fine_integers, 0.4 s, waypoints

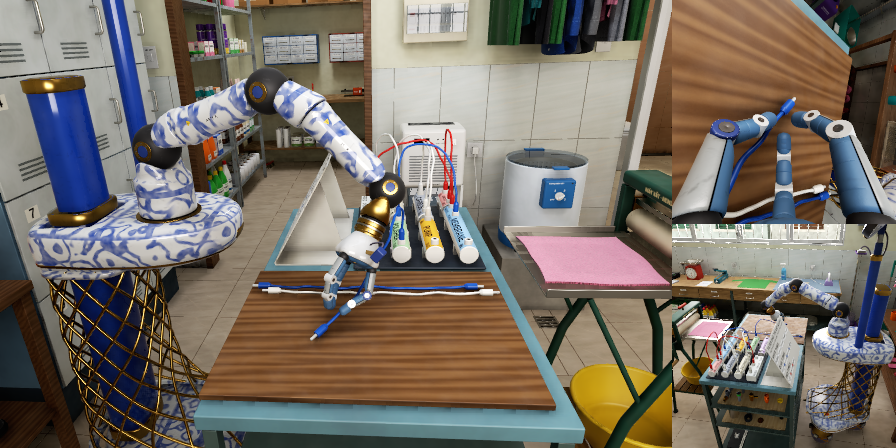R 505 -290 865, -41 -49 -77, -91 26 32, 21, tips 0 -18 147, 16 9 147, -16 9 147. Base. Camera 582 -1065 1345, -8 93 -37, 100 7 -4
50512,-28975,86509,15780,-18807,1476,2084,0,-1837,14657,1591,918,14702,-1613,912,14671,0,0,0

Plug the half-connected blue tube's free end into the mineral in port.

48952,-30523,83643,15877,-19133,1487,2053,0,-1772,14612,1453,823,14707,-1462,863,14674,2,-23,0
